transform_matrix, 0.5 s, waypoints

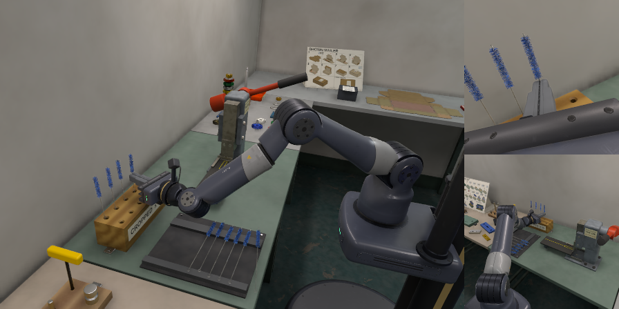R 794 207 125, 95 -31 -4, -31 -95 0, 1. Base. Camera 330 963 660, 20 -87 -46, -96 -26 6
matrix: 0.035 -0.310 0.950 0.794 -0.010 -0.951 -0.309 0.207 0.999 0.001 -0.037 0.125; gripper: 0.001
base: 0.000 0.000 0.000

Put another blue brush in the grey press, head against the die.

matrix: 0.234 -0.605 0.761 0.709 -0.435 -0.765 -0.474 0.225 0.870 -0.220 -0.442 0.112; gripper: 0.018
